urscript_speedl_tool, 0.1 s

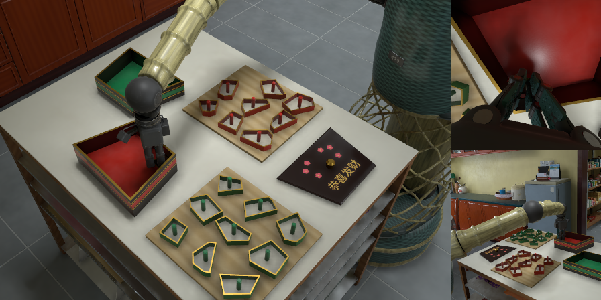R -195 982 857, 0 100 0, -26 0 97, 11. Base. Camera 1049, 0 74 67, 100 0 0

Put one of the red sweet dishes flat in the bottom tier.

speedl(in_tool([0.000, 0.000, 0.000, 0.00, 0.00, 0.00]), a=5)
rq_move(255)
set_base([0.000, 0.000, 0.00])
